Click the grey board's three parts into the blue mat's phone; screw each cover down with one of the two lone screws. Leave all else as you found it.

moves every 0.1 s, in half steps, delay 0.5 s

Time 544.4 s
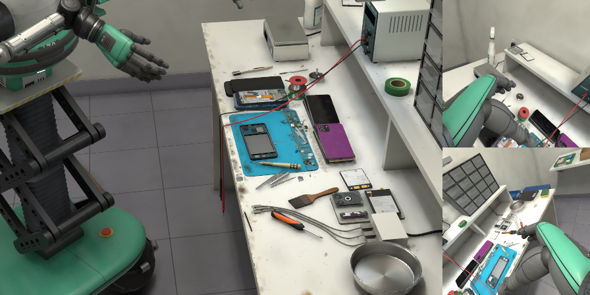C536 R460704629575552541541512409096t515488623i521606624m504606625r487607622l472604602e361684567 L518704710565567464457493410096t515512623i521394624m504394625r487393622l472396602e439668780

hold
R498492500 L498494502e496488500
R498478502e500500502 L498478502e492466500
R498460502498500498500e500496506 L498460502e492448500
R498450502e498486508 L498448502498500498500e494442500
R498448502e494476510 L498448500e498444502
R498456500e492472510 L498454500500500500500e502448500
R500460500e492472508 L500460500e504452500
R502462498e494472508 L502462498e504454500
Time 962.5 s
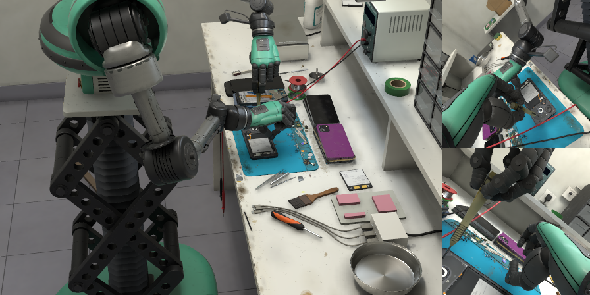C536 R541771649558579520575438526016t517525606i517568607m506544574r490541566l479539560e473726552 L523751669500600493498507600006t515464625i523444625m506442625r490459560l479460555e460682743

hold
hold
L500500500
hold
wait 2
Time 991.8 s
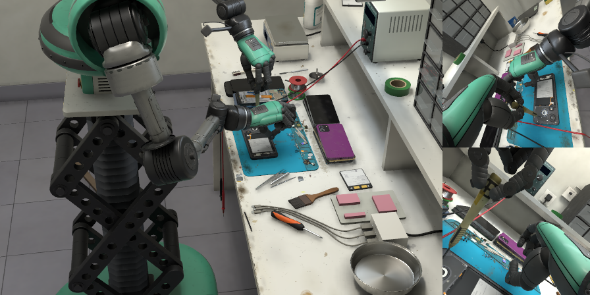C536 R541771649558579520575438526016t517525606i517568607m506544574r490541566l479539560e473726552 L522751669507600494439509579004t516462624i524442625m506442625r490457556l478458551e450676748

hold
L498498500500502500500
hold
hold
hold
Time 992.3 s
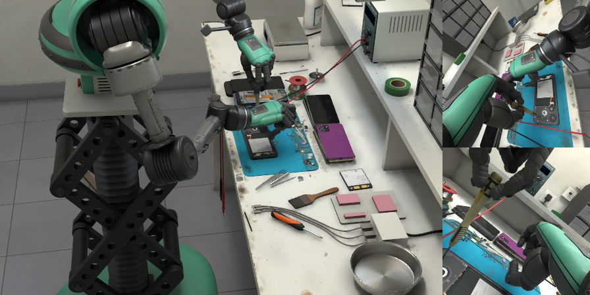C536 R541771649558579520575438526016t517525606i517568607m506544574r490541566l479539560e473726552 L522751669507600494439509579004t516462624i524442625m506442625r490457556l478458551e449676748

hold
hold
L502500498
hold
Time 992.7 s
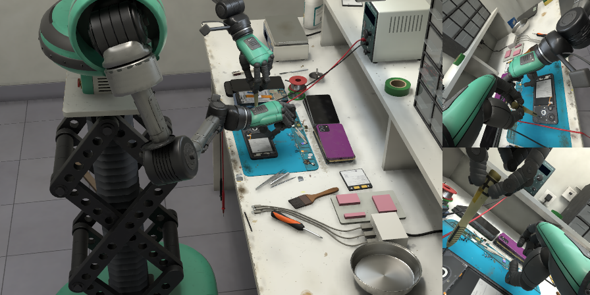C536 R541771649558579520575438526016t517525606i517568607m506544574r490541566l479539560e473726552 L522750669507600493440509579004t516462624i524442625m506442625r490457556l478458551e449675748

Lt499490496
hold
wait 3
L498500500
hold
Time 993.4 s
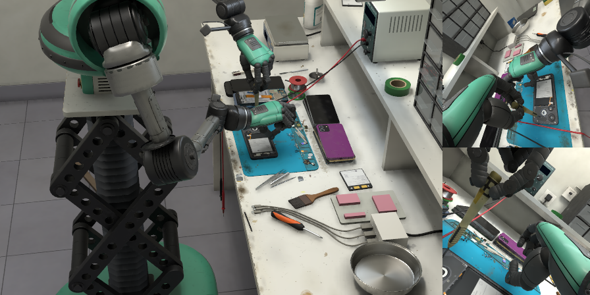C536 R541771649558579520575438526016t517525606i517568607m506544574r490541566l479539560e473726552 L522750669507600493440509579004t515462623i524443625m506442625r490457556l478458551e450676748

hold
hold
hold
hold
hold
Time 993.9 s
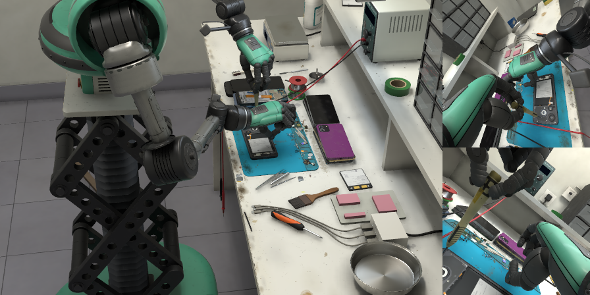C536 R541771649558579520575438526016t517525606i517568607m506544574r490541566l479539560e473726552 L522751669507600493440509579004t515462623i524443625m506442625r490457556l478458551e449676748

L502500500
hold
L502500498
hold
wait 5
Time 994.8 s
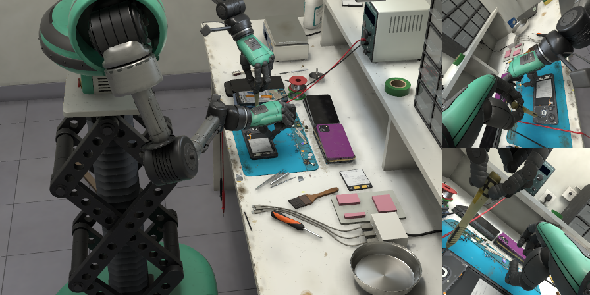C536 R541771649558579520575438526016t517525606i517568607m506544574r490541566l479539560e473726552 L522751668507600493440509579004t515462623i524443625m506442625r490457556l478458551e450676748

L498500502
hold
hold
hold
L500498498
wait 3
L502500498
hold
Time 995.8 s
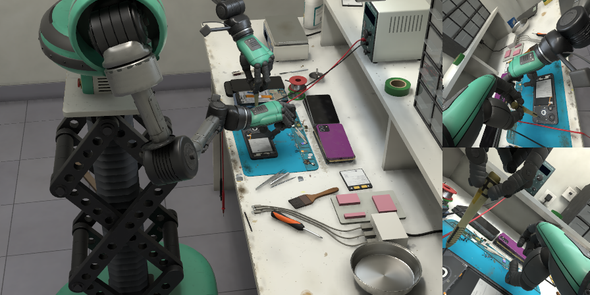C536 R541771649558579520575438526016t517525606i517568607m506544574r490541566l479539560e473726552 L522751669507600493440509579004t515462623i524443625m506442625r490457556l478458551e449676748

hold
hold
hold
Lt500490497
hold
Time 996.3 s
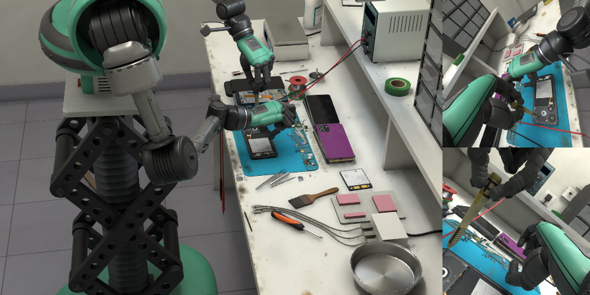C536 R541771649558579520575438526016t517525606i517568607m506544574r490541566l479539560e473726552 L522751668507600493440509579004t515462623i524443625m506442625r490457556l478458551e450676748

hold
L500500502
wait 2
L498498500
hold
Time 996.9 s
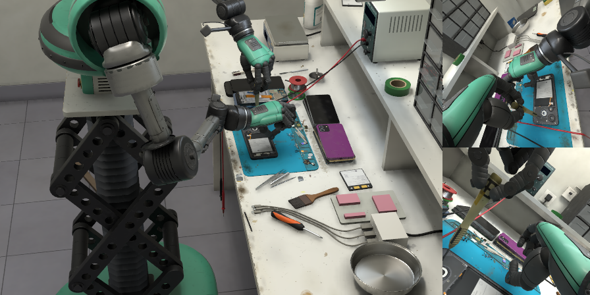C536 R541771649558579520575438526016t517525606i517568607m506544574r490541566l479539560e473726552 L522751668507600493440509579005t515462624i524443625m506442625r490457556l478458551e450676748

hold
L500500500
hold
hold
hold
L498498500
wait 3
